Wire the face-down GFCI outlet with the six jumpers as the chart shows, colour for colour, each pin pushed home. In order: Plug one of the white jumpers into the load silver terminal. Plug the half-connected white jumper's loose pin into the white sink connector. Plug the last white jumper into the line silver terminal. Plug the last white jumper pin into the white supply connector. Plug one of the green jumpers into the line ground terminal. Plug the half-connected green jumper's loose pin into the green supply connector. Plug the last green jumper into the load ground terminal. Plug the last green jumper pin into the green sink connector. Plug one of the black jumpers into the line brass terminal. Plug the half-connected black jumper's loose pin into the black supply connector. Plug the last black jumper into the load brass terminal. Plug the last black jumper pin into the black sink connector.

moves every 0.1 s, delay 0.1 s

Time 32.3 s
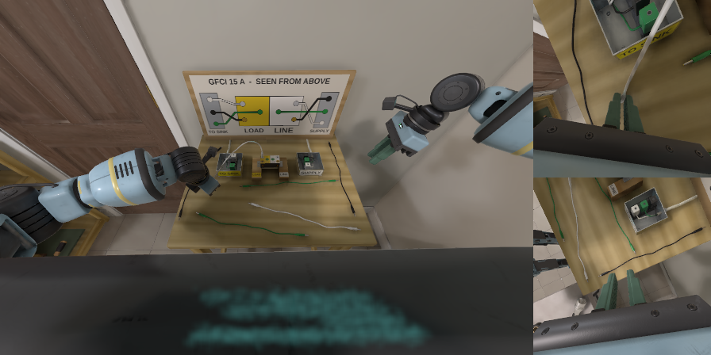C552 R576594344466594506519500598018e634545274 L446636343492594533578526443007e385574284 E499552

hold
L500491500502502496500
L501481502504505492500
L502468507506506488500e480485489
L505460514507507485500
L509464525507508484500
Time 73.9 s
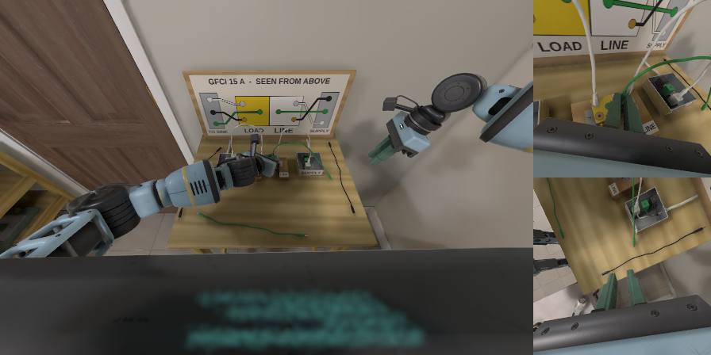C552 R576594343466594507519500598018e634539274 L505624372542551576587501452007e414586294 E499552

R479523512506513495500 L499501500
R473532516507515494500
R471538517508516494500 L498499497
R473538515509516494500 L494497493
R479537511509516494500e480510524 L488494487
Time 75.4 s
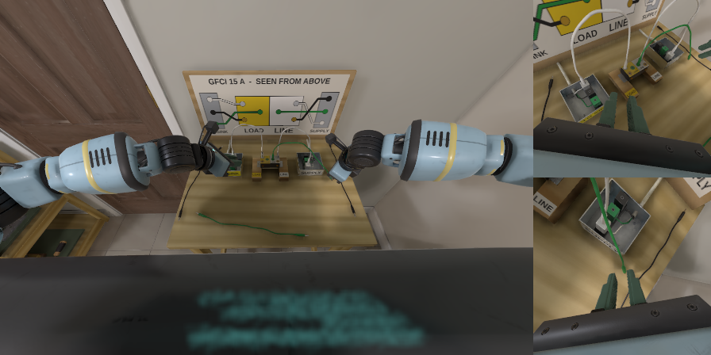C552 R557623354497591541562469572018e620548291 L472609352547570553569508428018e380559285 E499552

L460485488493514510500
L460485489492513510500
L459484490492513509500
L459485490493514509500e489485486
L459485491493514510500e492486489
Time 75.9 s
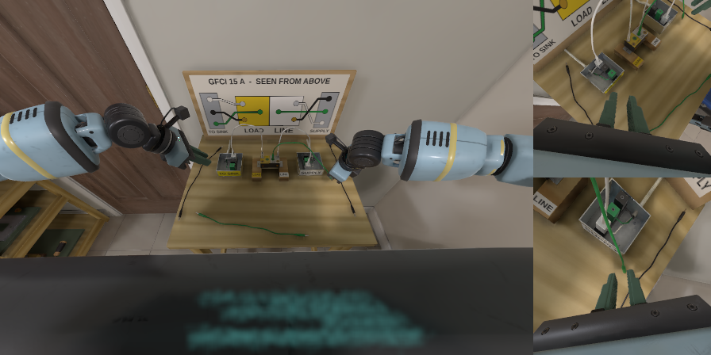C552 R557623354497591541562469572018e620547291 L450601346545584531549507413018e370546275 E499552

L464487492493513510500e496489494
L469489494493512509500e499491498
L478493496494511507500
L486495498496508506500
L494498499498504504500
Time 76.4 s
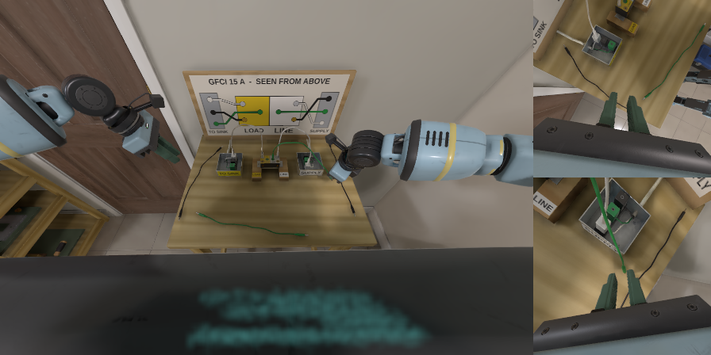C552 R557623354497591541562469572018e620548291 L433595342536593511526501403018e368541273 E499552

hold
hold
hold
R505509501501500502500
R509518502501501504500
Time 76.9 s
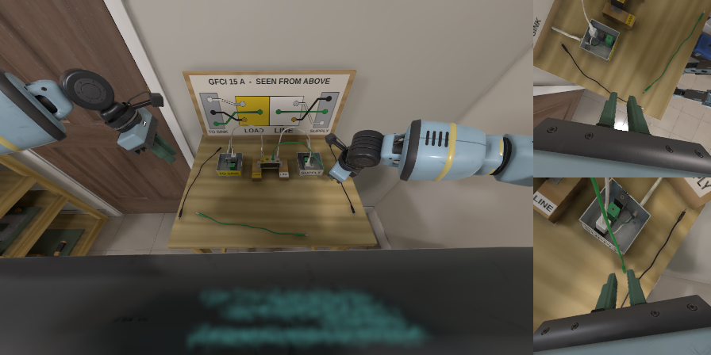C552 R558624354496591542562470572018e620548291 L431594341533594508522500403018e369540273 E499552

R507521504501501504500 L500500500
R502517508501501503500
R498512507
R496506505500500501500
R498502503
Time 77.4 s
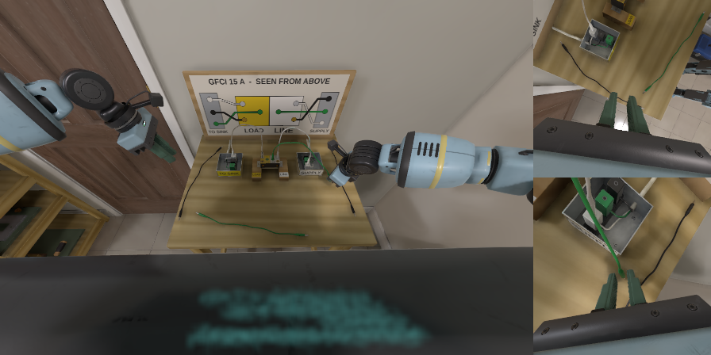C552 R559632357492590542564472571018e620553290 L431594341533594508522500403018e368540273 E499552

R500501501
hold
hold
R500500500500500500482
hold
hold
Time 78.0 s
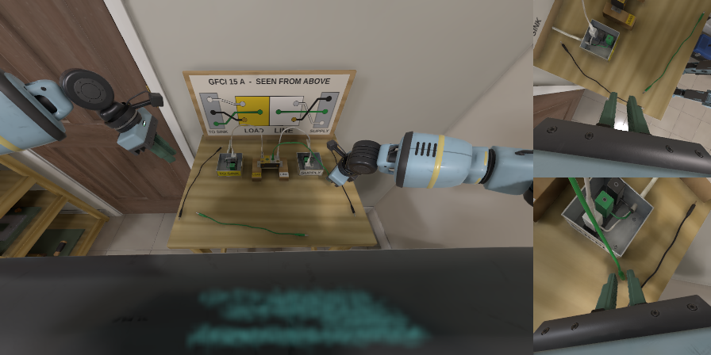C552 R559632358492590542564472571008e619553291 L431594341533594508523500403018e368540273 E499552

hold
hold
hold
R500494500500497504500
R499487501500494507500
R499478503500491510500
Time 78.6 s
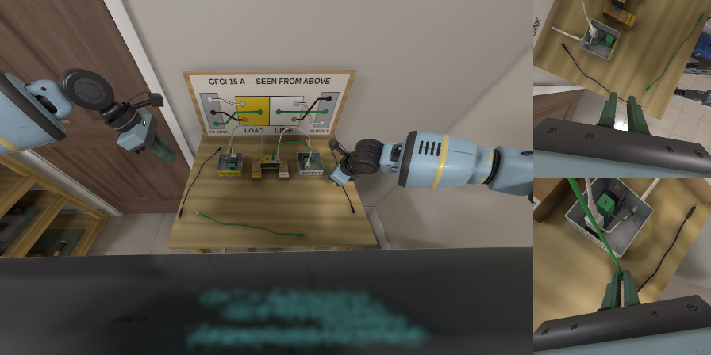C552 R559630358488590542563474573007e620553290 L431594341533594508522500403018e368540273 E499552

R497473504500489512500
R494471509500488513500
R491472514500488513500
R489477519501488513500
R486482522501488513500
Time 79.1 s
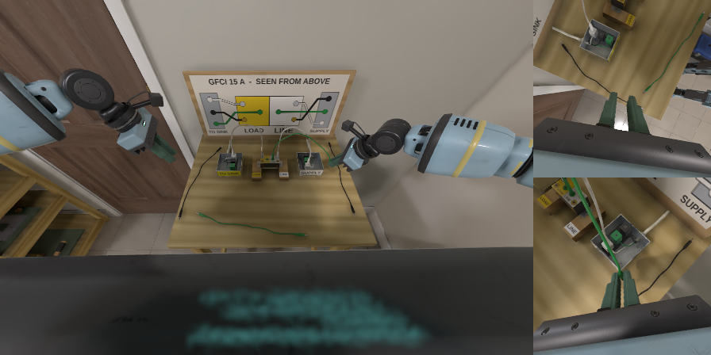C552 R556616363460584537551487585007e625549285 L431594341533594508523500403018e368540273 E499552

R482487522500488513500
R478489521500488513500
R475494517501488514500e481517516
R473500512501489513500
R476504508501491510500
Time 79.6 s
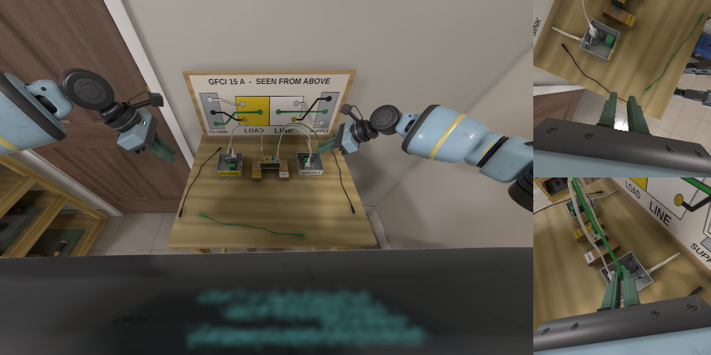C552 R545610373434570525533497594007e618555292 L431594341533594508522500403018e368540273 E499552

R481506505500493508500
R489507502500496505500
R495506500
R499503500
hold
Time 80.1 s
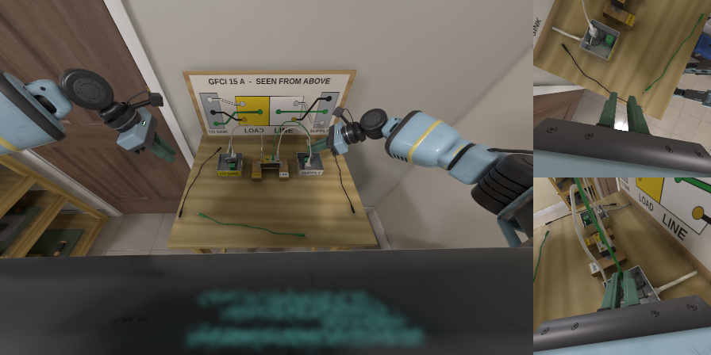C552 R538612375425563519524500597007e611563296 L431594341533594508523500403018e368540273 E499552

hold
hold
R501506500
R502512499500500499500
R501514499
R500512500
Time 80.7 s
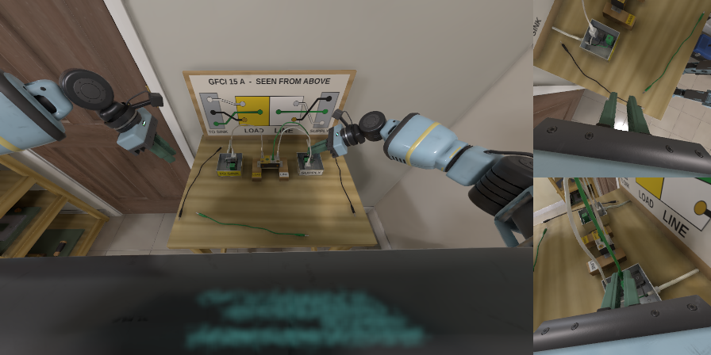C552 R538615375425564519524499597007e610564296 L431594341533594508523500403018e368540273 E499552

R500510500
R500507500
R500505500
R500504499
hold
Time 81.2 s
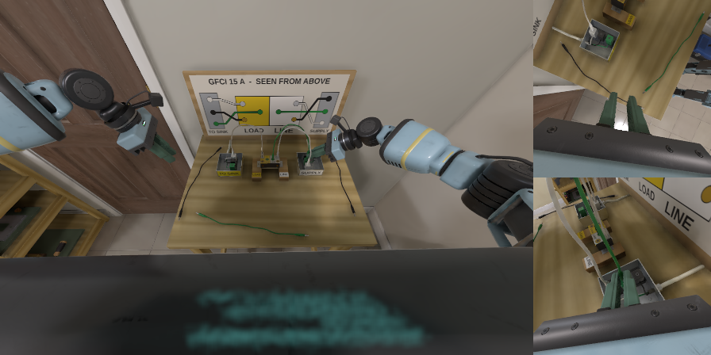C552 R538620375425564519524499597007e609567296 L431594341533594508523500403018e368540273 E499552

L500501500
hold
hold
R500508500
R500513499
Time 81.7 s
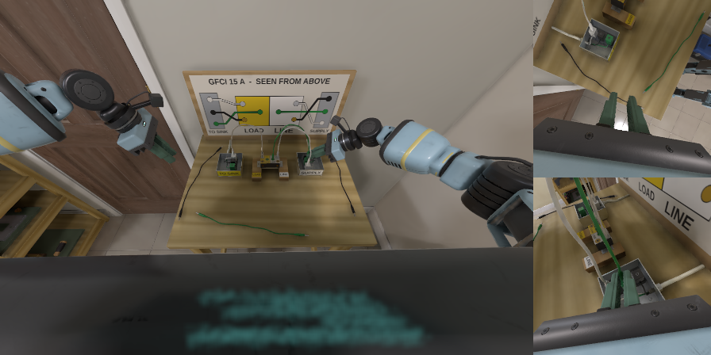C552 R538620375425564520525499597007e609567296 L431594341533594508522500403018e368540273 E499552

R501515499499500498500
R501518498
R501521498498499496500e496502503
R501523497498499495500e496501504
R501520497
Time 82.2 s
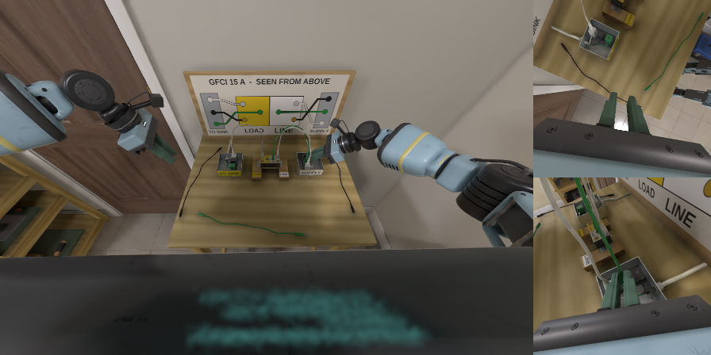C552 R538622376425563520524499597007e608568297 L431594341533594508522500403018e368540274 E499552

hold
hold
R500513498498500497500
R500506499498500498500
R500505500
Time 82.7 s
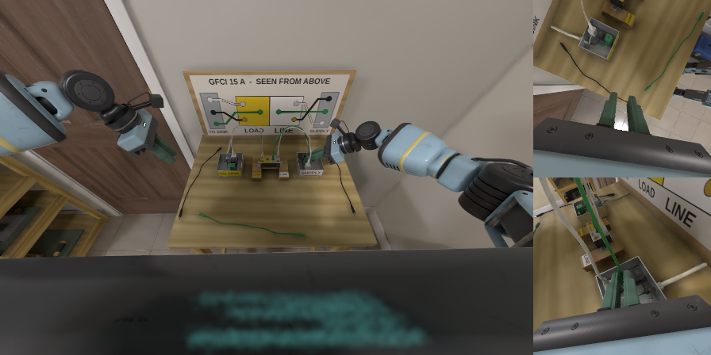C552 R538622375425563520525499597007e609568296 L431594341533594508523500403018e368540274 E499552

R500504499
hold
hold
R500503499499499499511
R500502500
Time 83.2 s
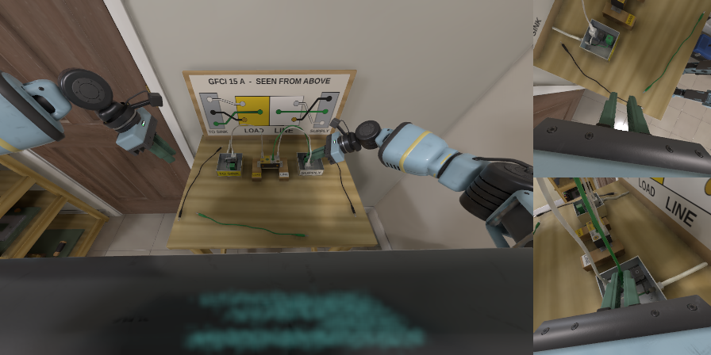C552 R538622375425564519524499597014e608568296 L431593341533594508523500403018e368540273 E499552

R500500500500500499500
hold
R503500498
R507498497
R512495494
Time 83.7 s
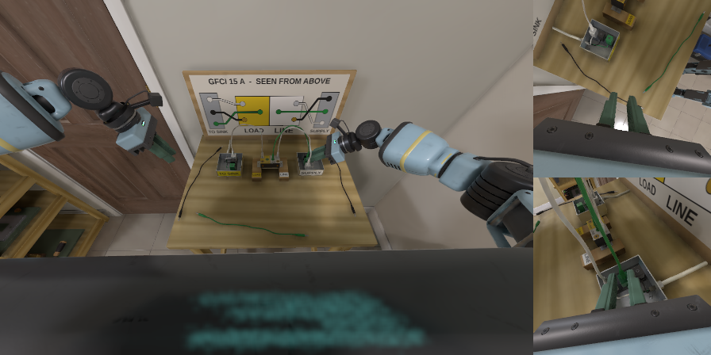C552 R539622374426564519524499597018e609568295 L431593341533594508523500403018e368540273 E499552

R516492490500500499500
R517491482499499495500
R514491474498499491500
R507491469498498486500e519472490
R500493467498497483500e512469496
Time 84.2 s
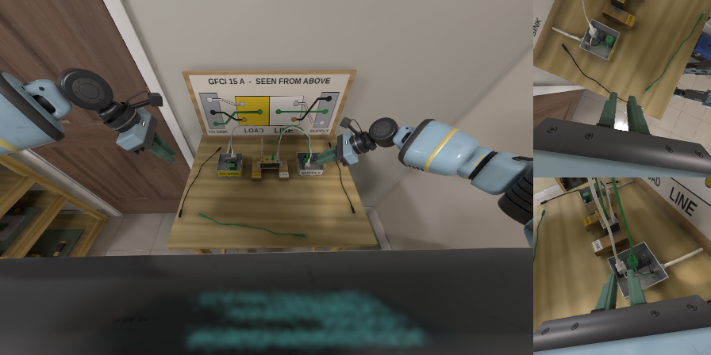C552 R546617365432572518523498597018e618562290 L431594341533594508523500403018e368540273 E499552

R494495467497497481500
R491498467497498481500
R489498468497498482500
R486498468497497482500
R484499469497497481500
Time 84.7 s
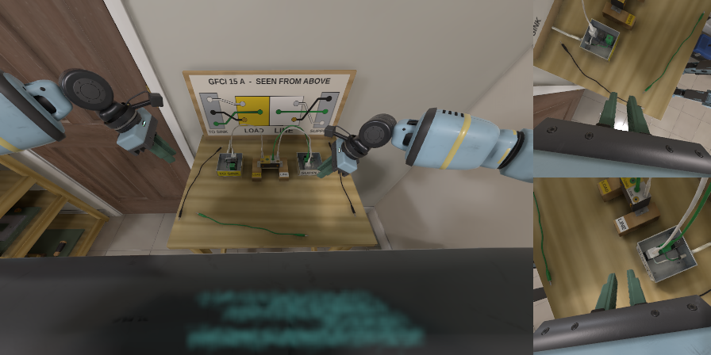C552 R543616347460591512518495598018e621548290 L431594341533594508522500403018e368540273 E499552

R483499470498498481500e478482519
R483500470498498482500e474483520
R483500470497498482500e469486522
R482501469497498482500e464488523
R483502470497498482500
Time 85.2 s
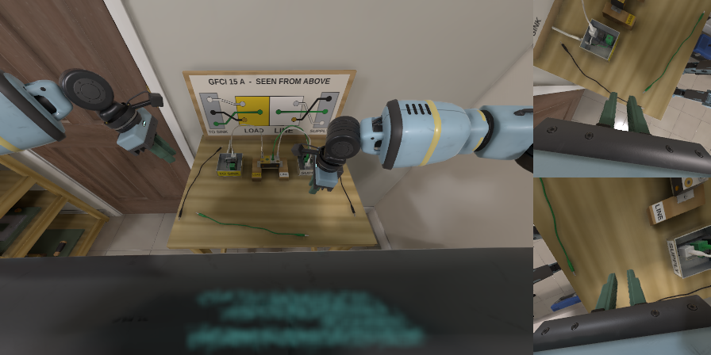C552 R534616330494600507512494599018e608539300 L431594341533594508522500403018e368540273 E499552

R482502470497497482500
R482505469497497482500
R482506470498498482500
R483508471498498481500
R484512472497497482500
